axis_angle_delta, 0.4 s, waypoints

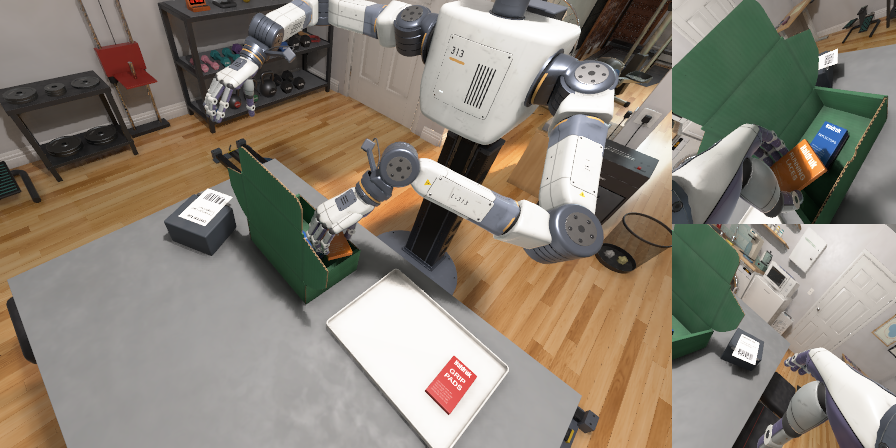R 553 -402 212, 26 5 -97, 95 17 26, 96, tips 15 -12 123, 21 106 124, 4 106 125, -13 107 122, -28 104 102. L 595 26 126, 1 -1 -100, -89 47 -2, 50, tips 15 -11 124, 21 -77 125, 4 -76 125, -12 -75 122, -28 -72 109. Base. Camera 930 329 655, -51 -45 -73, -72 69 8

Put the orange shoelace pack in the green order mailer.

right position: 0.0 0.0 0.0; thumb: 0.0 0.0 0.0; index: 0.0 0.0 0.0; middle: 0.0 0.0 0.0; ring: 0.0 0.0 0.0; little: 0.0 0.0 0.0
left position: 1.6 -8.0 -0.9; rotation: 0.02 -0.02 1.00 21.5; gripper: 3.5; thumb: -0.1 -1.3 -0.1; index: 0.0 0.7 -0.1; middle: 0.0 0.4 -0.1; ring: 0.0 0.3 -0.1; little: 0.0 0.0 0.0
